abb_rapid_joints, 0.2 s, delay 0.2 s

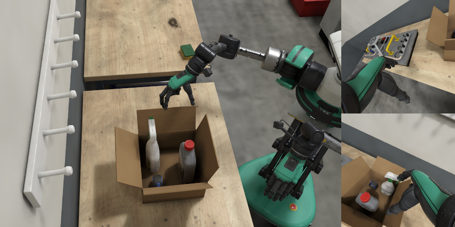R joints 108 70 -69 84 70 -88 58, 554 -456 349, 22 24 -95, 74 -67 0, 94, tips 15 -9 124, 24 98 126, 6 102 125, -10 40 66, -22 39 59. L joints 99 12 -65 76 55 -97 54, 581 -11 297, 0 0 -100, -100 0 0, 96, tips 15 12 123, 21 -106 124, 4 -106 125, -13 -107 122, -28 -104 102. Torso joints 290. Camera 1262 8 1376, -50 -35 -79, -61 79 4
T_ROB_R: MoveAbsJ [107.5,70.3,-69.5,84.4,69.8,-87.6,58.1], vmax, fine, tool0;
T_ROB_R: g_MoveTo 94.2;
T_ROB_R: Set_thumb [15.1,-8.8,123.7];
T_ROB_R: Set_index [23.6,98.4,125.7];
T_ROB_R: Set_middle [6.0,102.4,125.3];
T_ROB_R: Set_ring [-10.2,39.8,66.5];
T_ROB_R: Set_little [-21.7,38.7,59.4];
T_ROB_L: MoveAbsJ [99.1,12.0,-64.8,75.6,54.8,-96.9,54.2], vmax, fine, tool0;
T_ROB_L: g_MoveTo 96.0;
T_ROB_L: Set_thumb [15.1,12.0,123.1];
T_ROB_L: Set_index [21.1,-105.7,124.2];
T_ROB_L: Set_middle [4.0,-106.2,125.3];
T_ROB_L: Set_ring [-12.5,-106.9,121.6];
T_ROB_L: Set_little [-28.1,-104.4,102.2];
Set_torso [289.9];

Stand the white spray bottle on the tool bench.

T_ROB_R: MoveAbsJ [107.0,60.5,-69.6,66.8,66.7,-83.0,51.4], vmax, fine, tool0;
T_ROB_R: g_MoveTo 58.1;
T_ROB_R: Set_thumb [15.0,9.7,124.4];
T_ROB_R: Set_index [23.6,83.3,125.7];
T_ROB_R: Set_middle [6.0,82.6,125.3];
T_ROB_R: Set_ring [-10.4,39.9,67.0];
T_ROB_R: Set_little [-21.5,38.7,59.2];
